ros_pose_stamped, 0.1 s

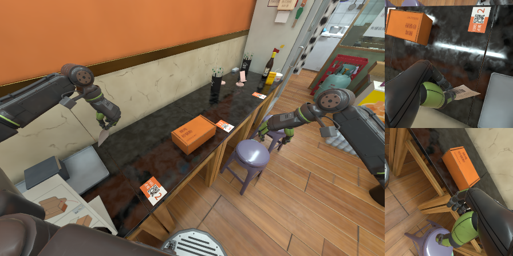R 516 -226 209, 8 -18 -98, 18 97 -16, 62, tips 15 8 125, 21 86 125, 4 85 125, -12 86 122, -27 88 109. L 404 474 229, -13 51 -85, -29 80 52, 0, tips 15 -40 124, 17 -49 125, 6 -45 63, -10 -43 56, -22 -42 51. Base. Camera 102 20 614, 70 17 -70, 23 -97 0
right_pose: {position: {x: 0.5164, y: -0.2258, z: 0.2091}, orientation: {x: 0.087, y: 0.991, z: -0.088, w: 0.049}}
right_gripper: {position: 0.0619}
right_thumb: {thumb_x: 0.0150, thumb_y: 0.0085, thumb_z: 0.1249}
right_index: {index_x: 0.0209, index_y: 0.0855, index_z: 0.1250}
right_middle: {middle_x: 0.0041, middle_y: 0.0853, middle_z: 0.1251}
right_ring: {ring_x: -0.0122, ring_y: 0.0857, ring_z: 0.1219}
right_little: {little_x: -0.0275, little_y: 0.0880, little_z: 0.1090}
left_pose: {position: {x: 0.4043, y: 0.4741, z: 0.2288}, orientation: {x: 0.160, y: -0.949, z: -0.270, w: 0.022}}
left_gripper: {position: 0.0000}
left_thumb: {thumb_x: 0.0147, thumb_y: -0.0396, thumb_z: 0.1243}
left_index: {index_x: 0.0173, index_y: -0.0486, index_z: 0.1248}
left_middle: {middle_x: 0.0063, middle_y: -0.0449, middle_z: 0.0627}
left_ring: {ring_x: -0.0097, ring_y: -0.0431, ring_z: 0.0557}
left_little: {little_x: -0.0220, little_y: -0.0421, little_z: 0.0508}
base: {forward: 0.0000, left: 0.0000, turn_left: 0.000}

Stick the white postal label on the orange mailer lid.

right_pose: {position: {x: 0.5163, y: -0.2260, z: 0.2090}, orientation: {x: 0.087, y: 0.991, z: -0.087, w: 0.049}}
right_gripper: {position: 0.0622}
right_thumb: {thumb_x: 0.0152, thumb_y: 0.0083, thumb_z: 0.1249}
right_index: {index_x: 0.0209, index_y: 0.0856, index_z: 0.1249}
right_middle: {middle_x: 0.0041, middle_y: 0.0857, middle_z: 0.1250}
right_ring: {ring_x: -0.0122, ring_y: 0.0855, ring_z: 0.1219}
right_little: {little_x: -0.0276, little_y: 0.0877, little_z: 0.1089}
left_pose: {position: {x: 0.4311, y: 0.4148, z: 0.2279}, orientation: {x: 0.090, y: -0.951, z: -0.295, w: 0.014}}
left_thumb: {thumb_x: 0.0178, thumb_y: -0.0619, thumb_z: 0.1153}
left_index: {index_x: 0.0210, index_y: -0.0278, index_z: 0.1148}
left_middle: {middle_x: 0.0063, middle_y: -0.0449, middle_z: 0.0626}
left_ring: {ring_x: -0.0098, ring_y: -0.0433, ring_z: 0.0556}
left_little: {little_x: -0.0214, little_y: -0.0413, little_z: 0.0515}
base: {forward: 0.0001, left: -0.0001, turn_left: 0.000}
